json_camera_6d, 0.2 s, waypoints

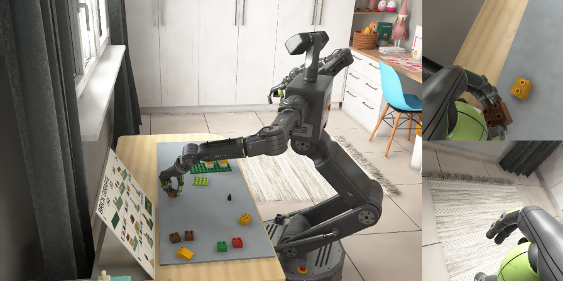R 395 -231 2572, -2 92 39, -80 -25 55, 50, tips 15 14 124, 24 79 125, 6 79 126, -10 40 66, -21 39 60. L -148 200 1645, -1 92 40, 81 24 -53, 25, tips 15 -26 124, 24 -67 125, 6 -67 125, -10 -40 63, -21 -39 57. Base. Camera 911, 1 -92 -40
{"right": {"position": [0.395, -0.231, 2.572], "rotation": [-0.602, 0.296, -0.742, -0.798, -0.249, 0.548], "gripper": 0.050, "thumb": [0.015, 0.014, 0.124], "index": [0.024, 0.079, 0.125], "middle": [0.006, 0.079, 0.126], "ring": [-0.010, 0.040, 0.066], "little": [-0.021, 0.039, 0.060]}, "left": {"position": [-0.148, 0.200, 1.645], "rotation": [0.582, -0.321, 0.748, 0.813, 0.236, -0.532], "gripper": 0.025, "thumb": [0.015, -0.026, 0.124], "index": [0.024, -0.067, 0.125], "middle": [0.006, -0.067, 0.125], "ring": [-0.010, -0.040, 0.063], "little": [-0.021, -0.039, 0.057]}, "base": [0.000, 0.000, 0.000]}

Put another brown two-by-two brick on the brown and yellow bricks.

{"right": {"position": [0.395, -0.231, 2.572], "rotation": [-0.602, 0.296, -0.742, -0.798, -0.249, 0.548], "gripper": 0.049, "thumb": [0.015, 0.015, 0.124], "index": [0.024, 0.079, 0.125], "middle": [0.006, 0.079, 0.126], "ring": [-0.010, 0.040, 0.066], "little": [-0.021, 0.039, 0.060]}, "left": {"position": [-0.147, 0.198, 1.645], "rotation": [0.582, -0.323, 0.747, 0.813, 0.235, -0.532], "gripper": 0.010, "thumb": [0.018, -0.061, 0.110], "index": [0.022, -0.048, 0.119], "middle": [0.005, -0.049, 0.117], "ring": [-0.010, -0.040, 0.060], "little": [-0.020, -0.039, 0.055]}, "base": [0.000, 0.000, 0.000]}
